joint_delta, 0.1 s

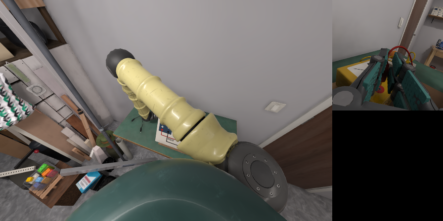R joints 103 -10 -9 100 -53 -82 -9, 542 -420 126, -47 -88 -2, -88 47 0, 12. Torso joints 830. Base. Head -34 49. Camera 115 -44 815, 55 -37 -75, -55 -83 0

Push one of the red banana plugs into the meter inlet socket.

R491500499493501501502489 B500500500 E501500
